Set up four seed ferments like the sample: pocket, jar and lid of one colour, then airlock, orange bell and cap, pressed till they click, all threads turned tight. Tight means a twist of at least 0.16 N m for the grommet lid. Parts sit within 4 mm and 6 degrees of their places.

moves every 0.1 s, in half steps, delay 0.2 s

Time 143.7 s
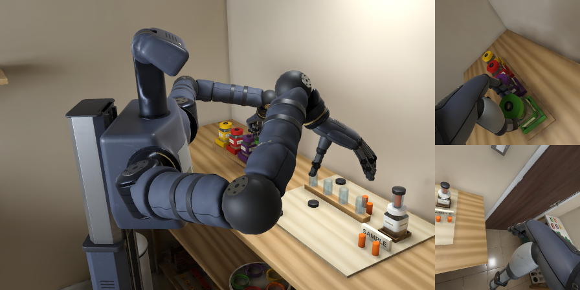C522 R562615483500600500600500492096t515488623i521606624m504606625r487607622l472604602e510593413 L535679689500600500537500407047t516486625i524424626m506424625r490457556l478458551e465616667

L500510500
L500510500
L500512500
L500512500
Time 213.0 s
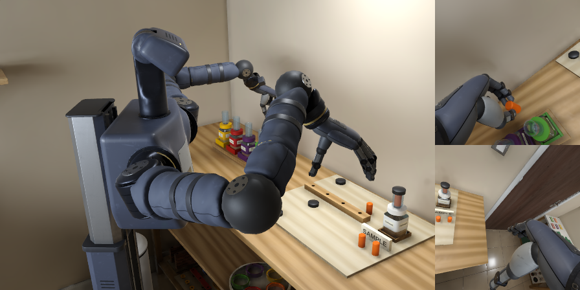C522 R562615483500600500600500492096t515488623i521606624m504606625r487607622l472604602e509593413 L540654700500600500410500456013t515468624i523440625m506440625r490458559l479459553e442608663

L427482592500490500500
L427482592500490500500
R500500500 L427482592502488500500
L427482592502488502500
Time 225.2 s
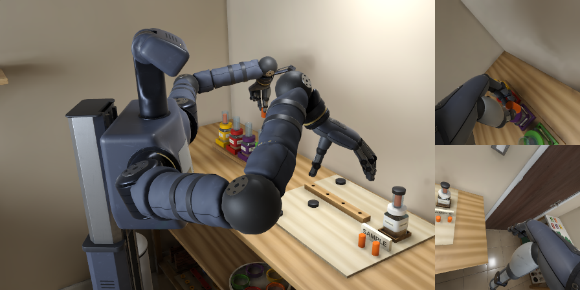C522 R562615483500600500600500492096t515488623i521606624m504606625r487607622l472604602e509593413 L534650710500600500522500403013t515468625i524439626m506440625r490458559l478459553e462615667

L415484574e451506491
L423506567
L435532556
L461548535
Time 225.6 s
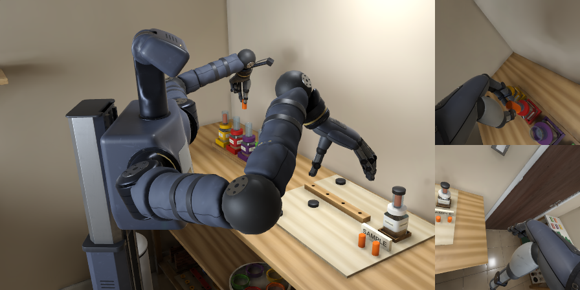C522 R562615483500600500600500492096t515488623i521606624m504606625r487607622l472604602e509593413 L516648726500600500522500403013t515468625i524439626m506440625r490458559l478459553e451616666

L485548513
L498530500
hold
Lm500501500
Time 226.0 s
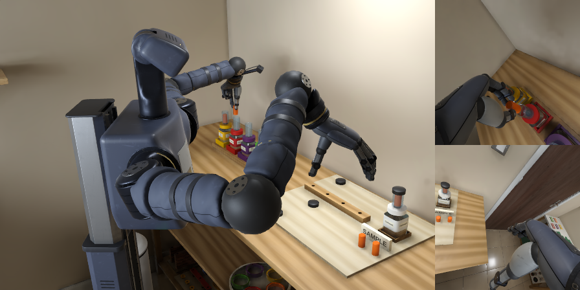C522 R562615483500600500600500492096t515488623i521606624m504606625r487607622l472604602e509593413 L510657731500600500522500403013t515468625i524439626m506440625r490458559l478459553e447617665

hold
hold
L502504498502500496500
L502508496507500493500
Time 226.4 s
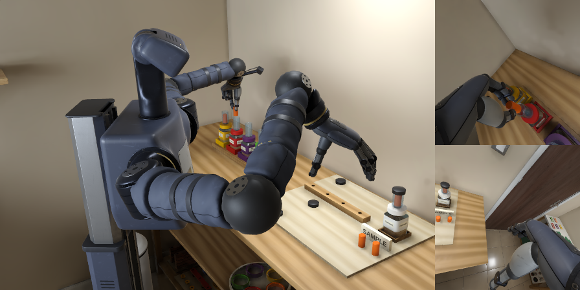C522 R562615483500600500600500492096t515488623i521606624m504606625r487607622l472604602e509593413 L510657731500600500522500403013t515468625i524439626m506440625r490458559l478459553e447617665

L500510496505500492500
L498510498
L500512500
L500512500
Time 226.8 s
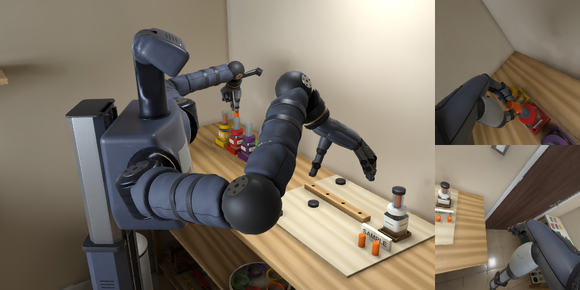C522 R562615483500600500600500492096t515488623i521606624m504606625r487607622l472604602e509593413 L511659730504600503522502403013t515468625i524439626m506440625r490458559l478459553e444618664

L500512500
L500510500
L500510500
L500510500
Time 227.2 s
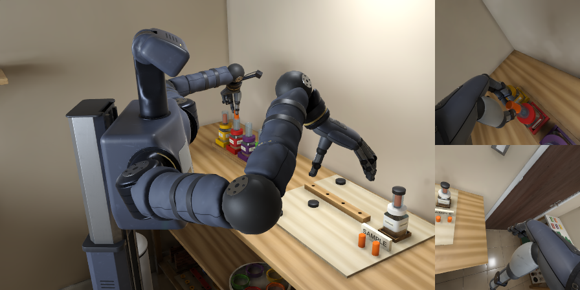C522 R562615483500600500600500492096t515488623i521606624m504606625r487607622l472604602e509593413 L511662730504600503522502403013t515468625i524439626m506440625r490458559l478459553e444618664

L500512500
L498512500
L498510500
hold
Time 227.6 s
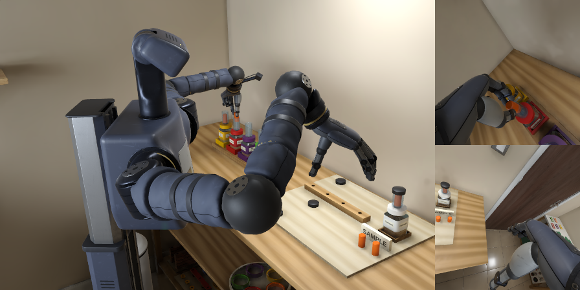C522 R562615483500600500600500492096t515488623i521606624m504606625r487607622l472604602e509593413 L511664730504600503522502403013t515468625i524439626m506440625r490458559l478459553e444618664

hold
Lt502494498m500502499
L500500500502502500500t501497499i499502499m500501499
Lt500501500i500499500m500499500
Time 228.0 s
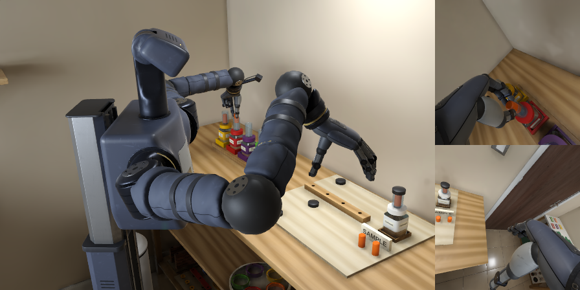C522 R562615483500600500600500492096t515488623i521606624m504606625r487607622l472604602e509593413 L511665730504600503522502403013t515468625i524439626m506440625r490458559l478459553e444618664

Lt500502500i500498500m500498500
Lt500503500i500497500m500497500
L500496498498500502500t500504500i500496500m500496500
L500488498498498502500t500508500i500492500m500492500r500500502l500500502
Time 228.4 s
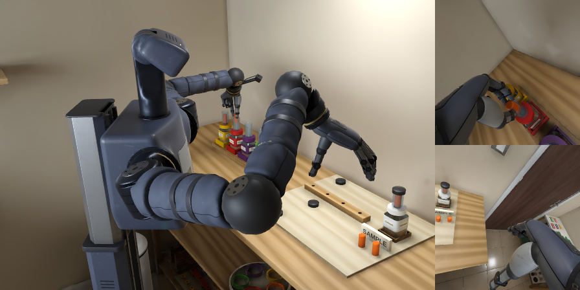C522 R562615483500600500600500492096t515488623i521606624m504606625r487607622l472604602e509593413 L511665730504600504522503402017t515470624i524437626m506438625r490458559l478459553e443618664

L502472498498498502500t500506500m500493500r500500503
L507456495498500504500m500495500r500499503e514504503
L524446476i499499500r500500502l500500502
L548448454498502502500r500500502
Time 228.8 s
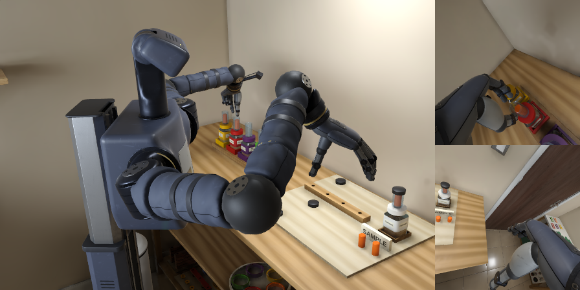C522 R562615483500600500600500492096t515488623i521606624m504606625r487607622l472604602e509593413 L511659730502600502522501403032t515477624i524429626m506430625r490458561l478459555e445618664

L569470432498502504500r500500502l500500502
L580498421498502504500r500500502
L582514417498502502500
L582520417498502500500r500501501
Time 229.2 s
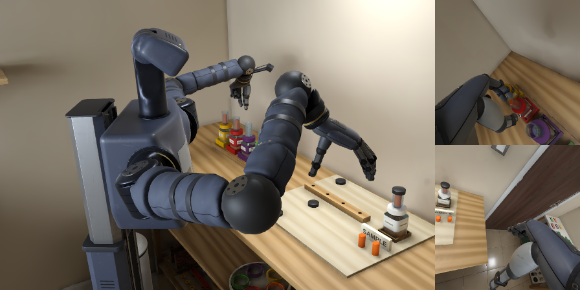C522 R562615483500600500600500492096t515488623i521606624m504606625r487607622l472604602e509593413 L524653716500600501521501402033t515477624i523429626m506429625r490458564l478459557e453616666

L580520417500504500500l501501501
L580520417r500501501
L582520415498502500500
L582520415498502500500r500501501l500501501
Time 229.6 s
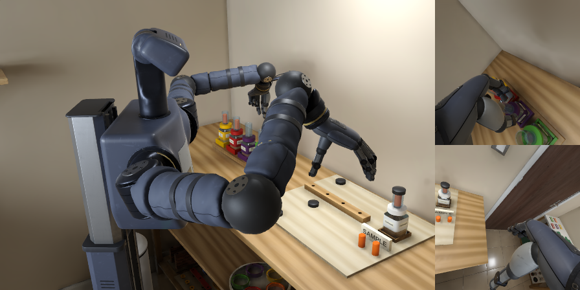C522 R562615483500600500600500492096t515488623i521606624m504606625r487607622l472604602e509593413 L542657698500600501519501402033t515477624i523429626m506429625r490459565l478460558e466615667

L578520415
L574520412500504500500
L571520410l501500500
L569520406
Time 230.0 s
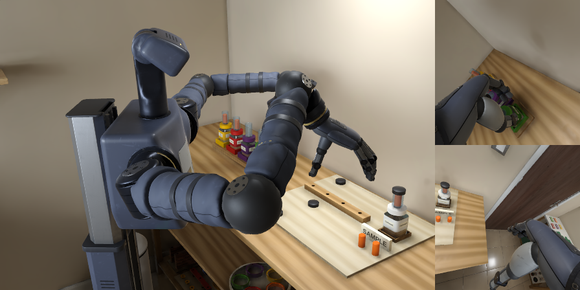C522 R562615483500600500600500492096t515488623i521606624m504606625r487607622l472604602e509593413 L559661679500600500517500402033t515477624i523429626m506429625r490460566l478461559e483615665

Re500502500 L565518404498502500500e581498473
L559520401498504500500
L555518401
L552522396500502500500
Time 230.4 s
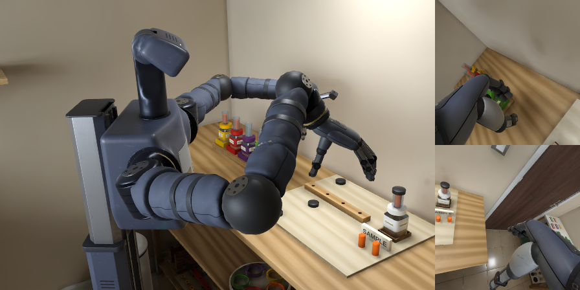C522 R562615483500600500600500492096t515488623i521606624m504606625r487607622l472604602e509593413 L573666659500600500515500401033t515477624i523429626m506429625r490460566l479461559e500615659

L548520394500502500500
L542520391500504500500
L536520391e569498446
L532520389e570480440
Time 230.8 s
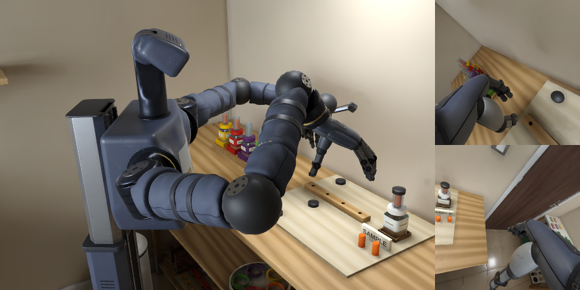C522 R562615483500600500600500492096t515488623i521606624m504606625r487607622l472604602e509593413 L582670639500600500514500401033t515477624i523429626m506429625r490460566l479461559e513617652

Re500500500 L528518388498502500500e566466434
L525520386498504500500e561464429
L520518387e560476421
L517520385500502500500e556486415
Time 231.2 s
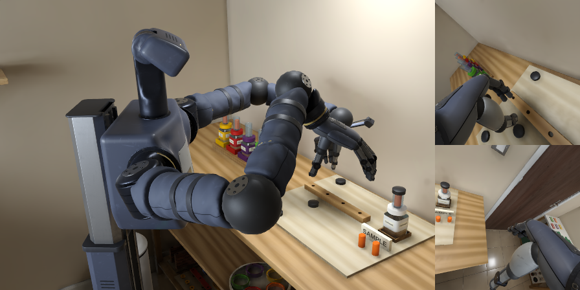C522 R562615483500600500600500492096t515488623i521606624m504606625r487607622l472604602e509593413 L589675611500600500512500401033t515477624i523429626m506429625r490460566l479461559e531612635

L515520385500502500500e548492414
L515518385500504500500e542504414
L511520384e536514411
L511520384498502500500e533502401
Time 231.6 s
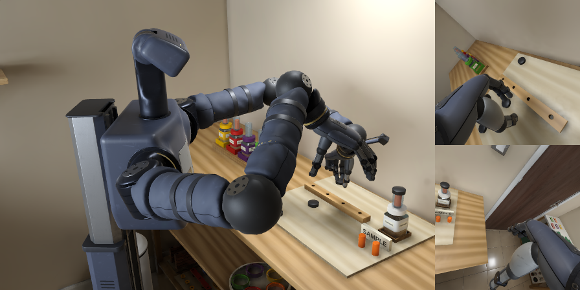C522 R562615483500600500600500492096t515488623i521606624m504606625r487607622l472604602e510593413 L593679586500600500510501401033t515477624i523429626m506429625r490460566l479461559e542610616

L513518385498502500500e526498396
L512518387500504500500
L512526393
L511532405500502498500
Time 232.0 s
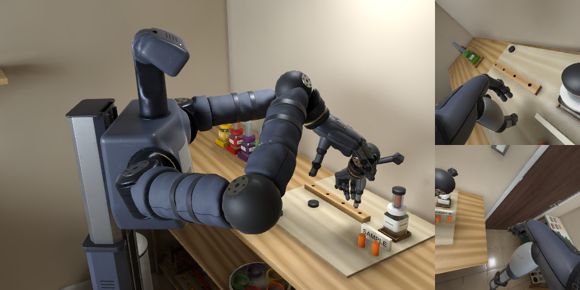C522 R562615483500600500600500492096t515488623i521606624m504606625r487607622l472604602e510593413 L595683561499600500508500400033t515477624i523429626m506429625r490460566l479461559e548612593

L506540438498502498500
L502542474
L500528496
L500510500
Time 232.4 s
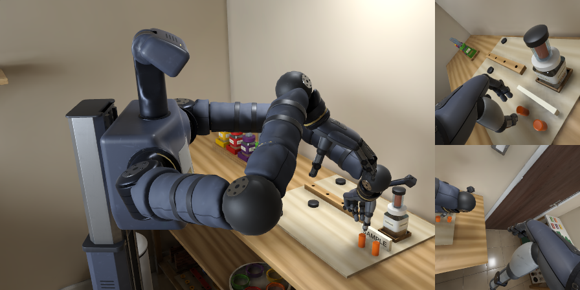C522 R562615482500600500600500492096t515488623i521606624m504606625r487607622l472604602e509593413 L597692547500600500507500400033t515477624i523429626m506429625r490460566l479461559e548620578

hold
hold
L500512500t500495500i500505500m500504500
L502524502i500506500m500505500
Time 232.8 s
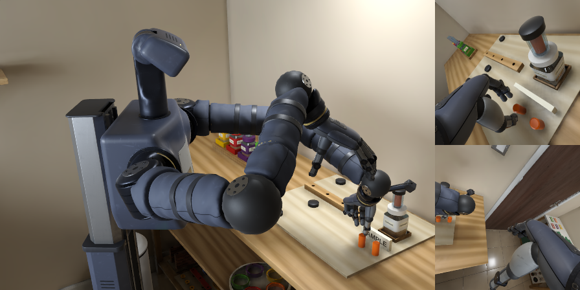C522 R562615483500600500600500492096t515488623i521606624m504606625r487607622l472604602e509593413 L597693547500600500507500400033t515477624i523429626m506429625r490460566l479461559e548621578

L500530502t500495500i500506500m500505500
L500528502t500495500i500506500m500505500
L500520500t500496500i500506500m500505500
L500514500t500496500i500507500m500505500
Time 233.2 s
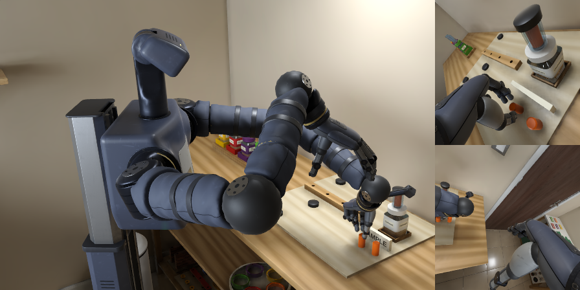C522 R562615483500600500600500492096t515488623i521606624m504606625r487607622l472604602e509593413 L597698547500600500507500400022t515472624i523436626m506435625r490460566l479461559e548623577

Lm500505500
Lt500498499i500502499m500501499
Lt501493498i500503499m500501499r500500499
Lt501489497i499504498m500503498r500500497l500500498
